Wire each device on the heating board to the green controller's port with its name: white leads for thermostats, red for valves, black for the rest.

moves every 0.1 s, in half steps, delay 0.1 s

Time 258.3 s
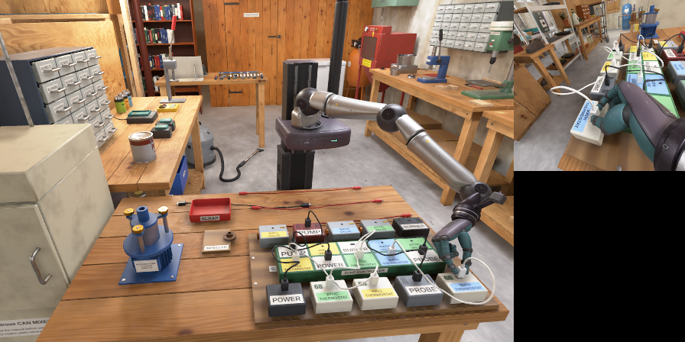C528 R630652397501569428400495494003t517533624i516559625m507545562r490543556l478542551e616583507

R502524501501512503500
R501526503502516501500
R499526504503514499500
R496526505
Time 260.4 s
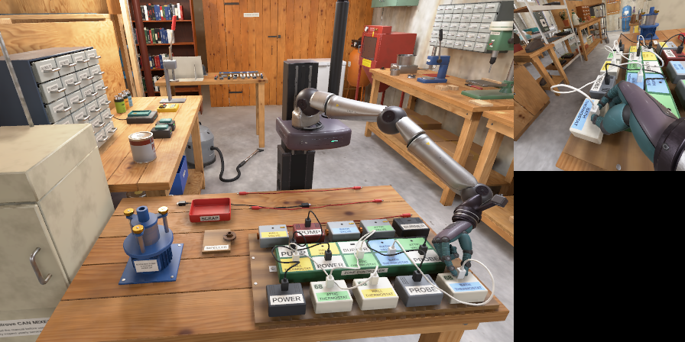C528 R630653397500570429400494494003t517535623i515561625m507545562r490543556l478542551e616585507

hold
Rt502524490i505474489
Rt500506498i501493498
R495494502t500499500i500502500
Rt500497500i500504500
Rt500493500i500507500m500500501r500499501l500500501
Rt500480500i500519500m500499505r500498503l500498504
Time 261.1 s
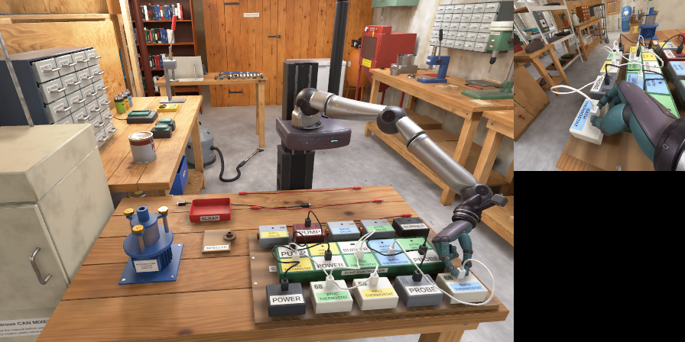C528 R630653397500570429400494494007t516532624i515563625m507545562r490543556l478542551e616585507

Rt499476500i500519500m500500507r500499503l500499503
Rt499483500m499500507r500498506l501498505
Rt499493500m499500506r500499505l500500503
Rm500499505r500500504l500500503
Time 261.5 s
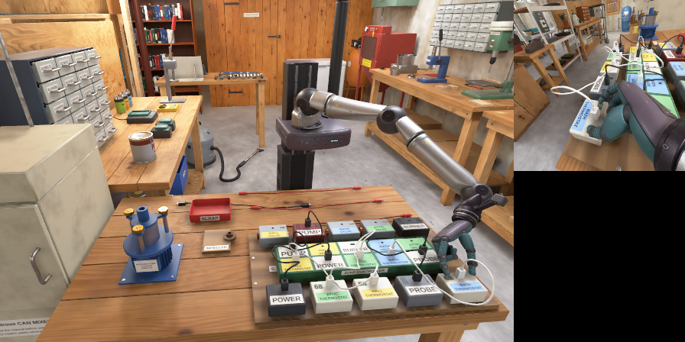C528 R630652397500570429400494494038t516510624i515583625m507544569r490541560l478541554e616585507

Rr500500502l500500502
Rm500500502r500500502
hold
Rr500500502l501500501
R498492506
R497480518l500499501
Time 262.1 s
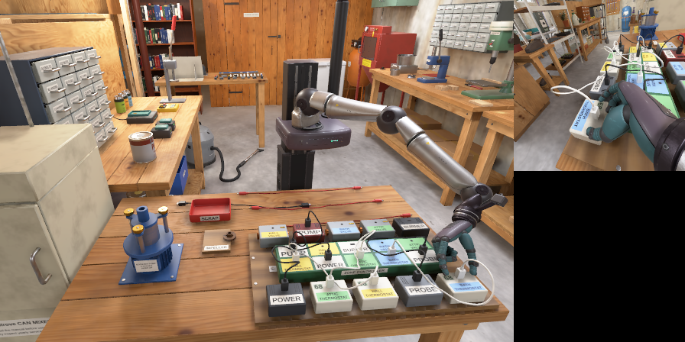C528 R630653397500570429400494494040t515509624i515584625m506544574r490541565l478540558e616585507

R494460532l500499501
R484434545503500499500
R469410550506500500500
R447392546511500500500
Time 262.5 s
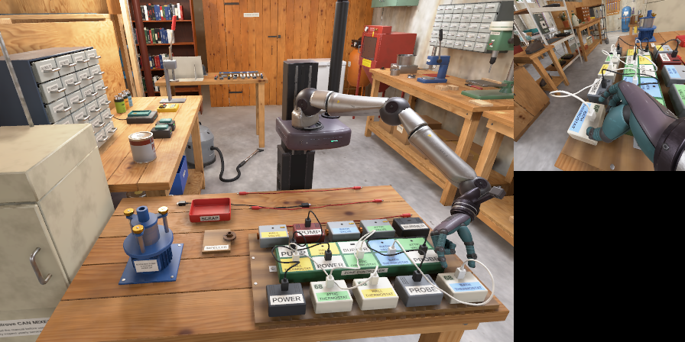C528 R629647401500570429400494494040t515509624i515584625m506544574r490541566l478539560e619575511

R424388539515500500500
R402398534519500501500
R386416536519500501500
R371440537519500501500
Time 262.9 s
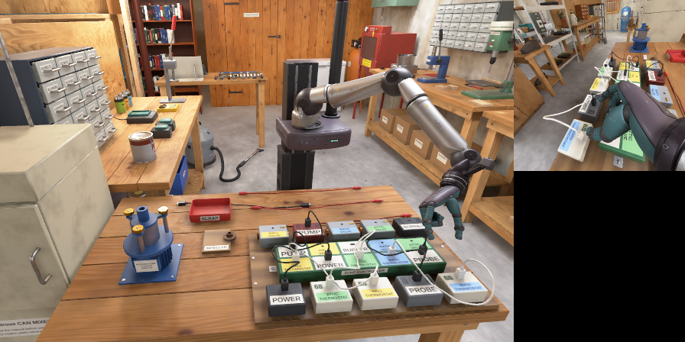C528 R618630408500575434400494493040t515509624i515584625m506544574r490541566l478539560e618551518

R361462539519500501500e441406513
R357480540519500501500
R354492541520500499500
R356496542520500499500
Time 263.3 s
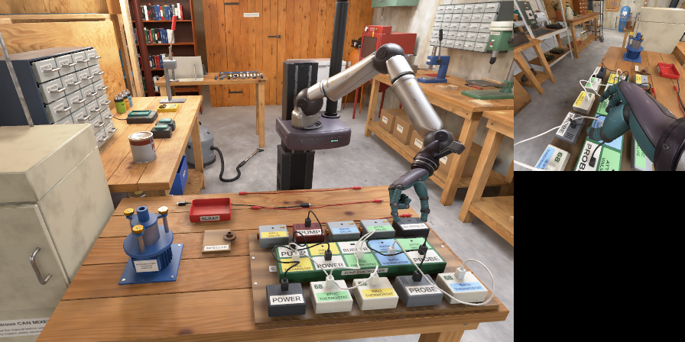C528 R596622415500582443400495492040t515509624i515584625m506544574r490541566l478539560e608534521

R356496542519500501500
R356496542519500501500
R354496541519500501500
R354498541519500501500e429460489
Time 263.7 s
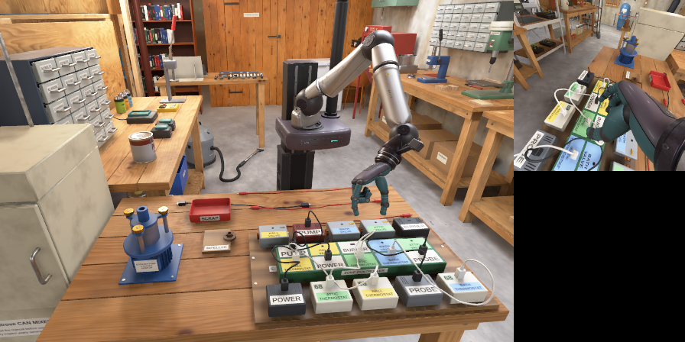C528 R572622422500588453401496491040t515509624i515584625m506544574r490541566l478539560e598525521

R354498541517500500500
R354498541517500500500
R354498541518500499500
R354498541520500499500
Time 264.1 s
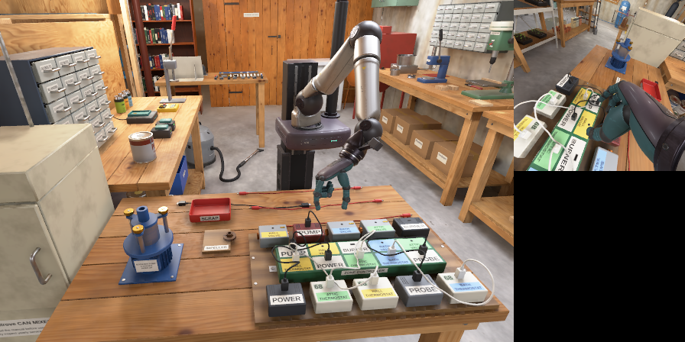C528 R547622429500593462401496490040t515509624i515584625m506544574r490541566l478539560e586518520

R354498541519500501500
R357498540519500501500
R356498542519500501500
R356504542519500501500e414494483
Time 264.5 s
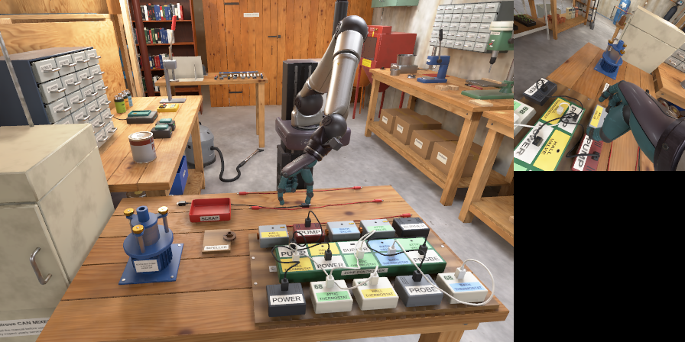C528 R522622436500596473401497490040t515509624i515584625m506544574r490541566l478539560e573515517

R357514540517500500500
R364534538517500500500
R374556536517500500500
R387580530519500501500
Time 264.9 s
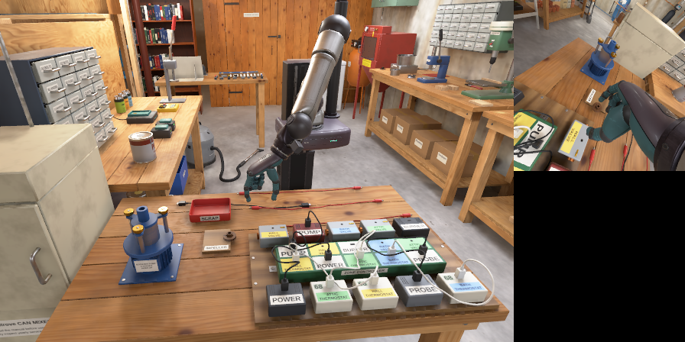C528 R498624444500599484401499490040t515509624i515584625m506544574r490541566l478539560e559515514

R401598527519500501500
R418602523517500500500
R436596520513500501500
R458584513508500501500
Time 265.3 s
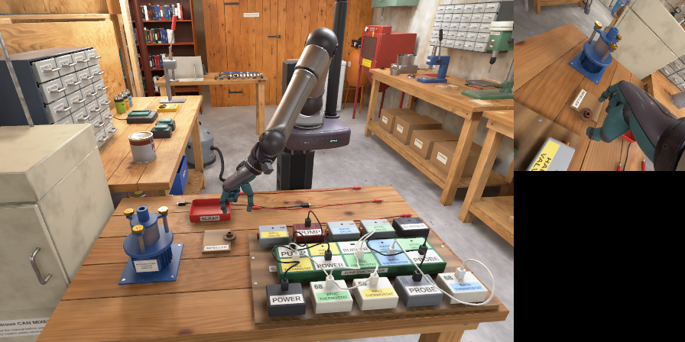C528 R480639449500600495401500489040t515509624i515584625m506544574r490541566l478539560e548524503

R475572509506500500500
R488554504
R494538504
R499520502
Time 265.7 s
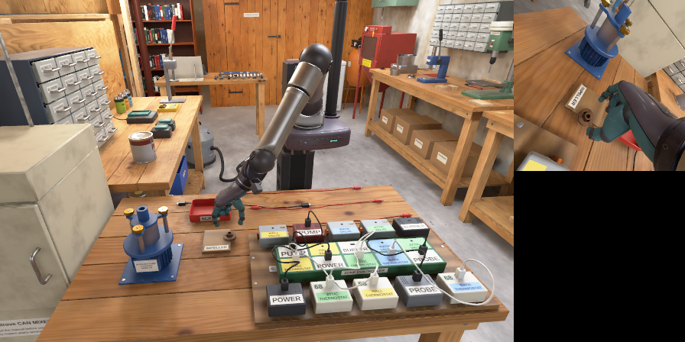C528 R474653450500600500401500489040t515509624i515584625m506544574r490541566l478539560e544534496

hold
hold
hold
hold
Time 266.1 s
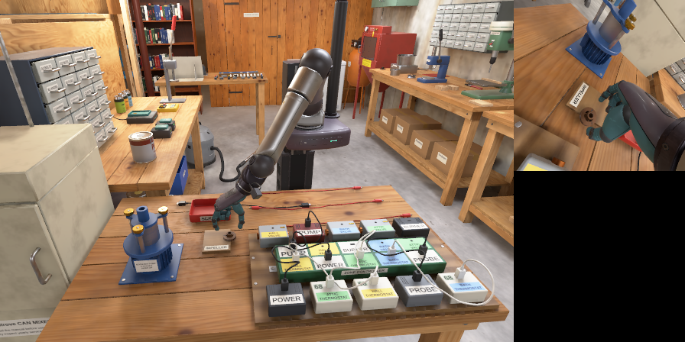C528 R474656450500600500401500489040t515509624i515584625m506544574r490541566l478539560e544536494

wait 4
R504498501
hold
hold
hold
R501512503498500506500e513516490
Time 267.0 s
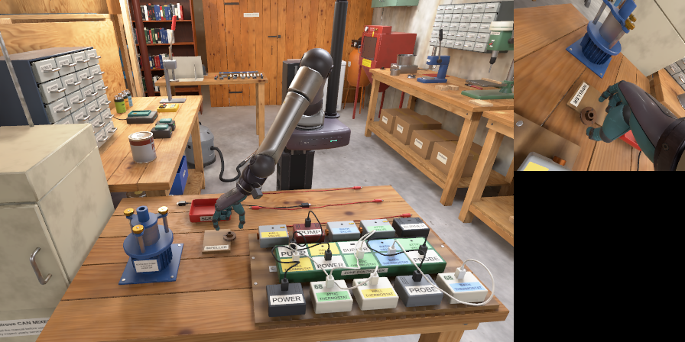C528 R475655450500600500401500489040t515509624i515584625m506544574r490541566l478539560e545536494

R502524501498500510500e528532479
R504536501e530542473
R502538501
R499532502
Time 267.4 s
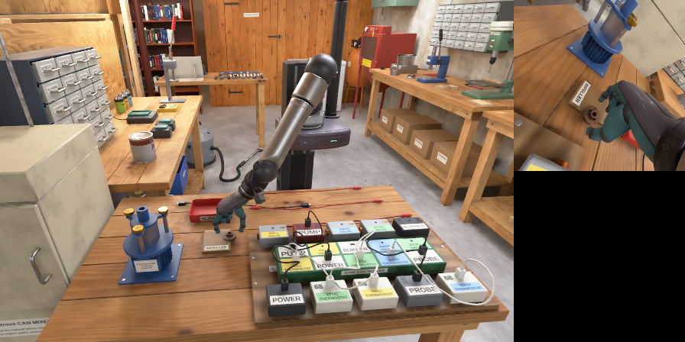C528 R475660450496600500401496489040t515509624i515584625m506544574r490541566l478539560e548540492

R499524502
R499514502
hold
hold
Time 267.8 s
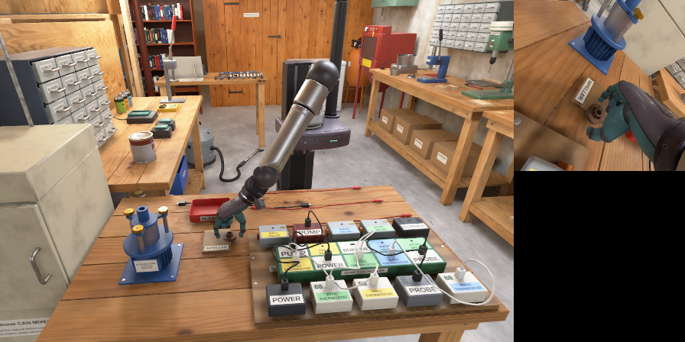C528 R475664450496600500401496489040t515509624i515584625m506544574r490541566l478539560e549545489

R501500503
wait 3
R499500502t500505500i500495500
hold
Rt500505500i500495500
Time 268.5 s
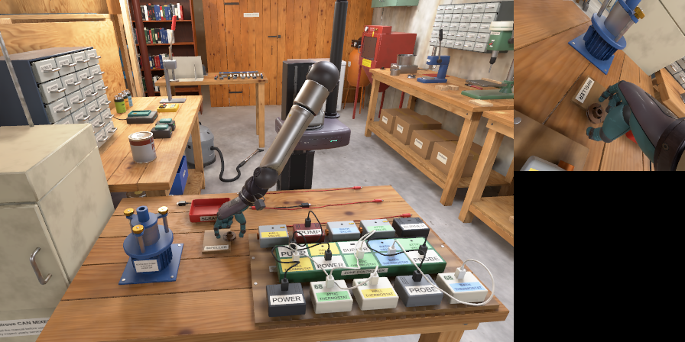C528 R475664450496600499401496489039t515510624i515583625m506544574r490541566l478539560e549545489

Rt500504500i500495500
Rt500503500i500495500
Rt500503500i500495500
Rt500504500i500495500
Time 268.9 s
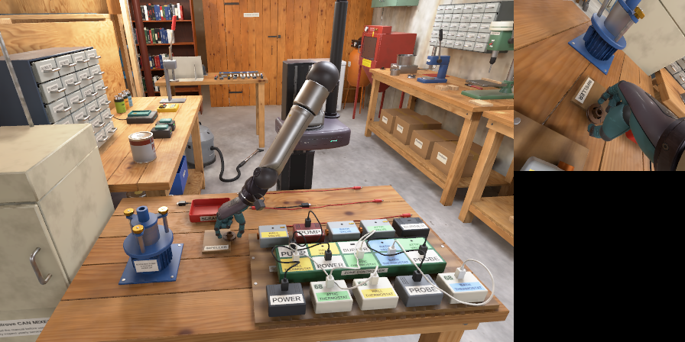C528 R475664450496600499401496489030t515516624i515578625m506544574r490541566l478539560e549545489

Rt500504500i500495500
Rt500504500i500495500
Rt499500500i500498500
Rt500504500i500494499m500500499r500500499l500500499
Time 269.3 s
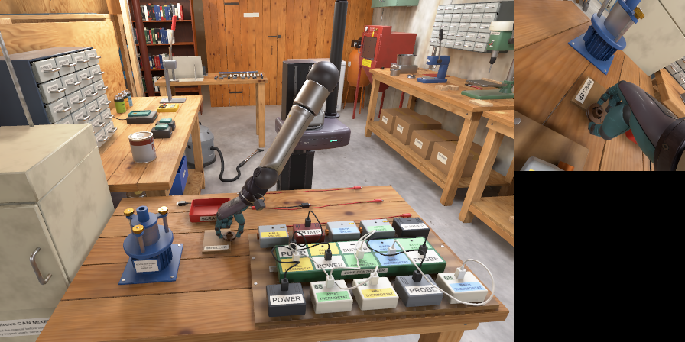C528 R475664450496600499401496489026t515519624i515575626m506544574r490541566l478539560e549545489

Rt501509499i501490498m500500497r500500497l501500497
Rt501511498i501488497
Ri501489498m500500497r500500497l501501497
Rt501512498i501488498m500500497r500500497l501501497
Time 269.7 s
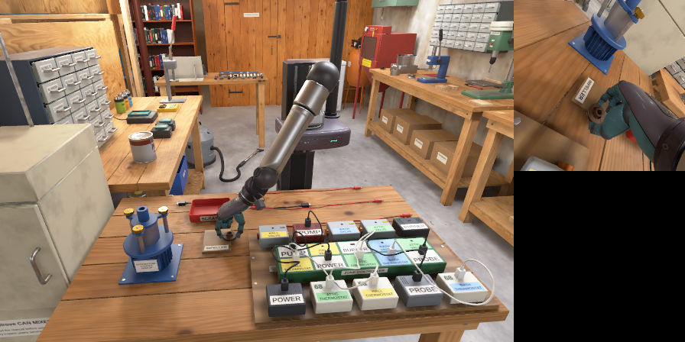C528 R475664450496600499401496489024t515519624i515573625m506544572r490540564l479539557e549545489

Rm500500497r500500497
Rm500500497r500500497l500500498
Rm500500497r500500497l500500498
hold
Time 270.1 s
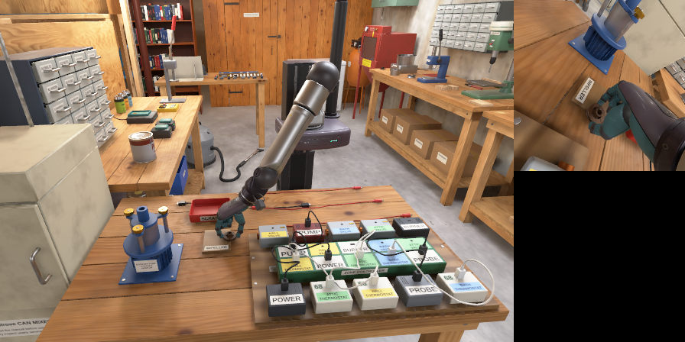C528 R475664450496600499401496489024t515520624i515573625m506544568r490540560l479540554e549545489

Rm500500497r500501497l500501498
hold
R499498502
R499494502m500501498r499501499l500501499
R499486502500496500500
R499480502500488500500
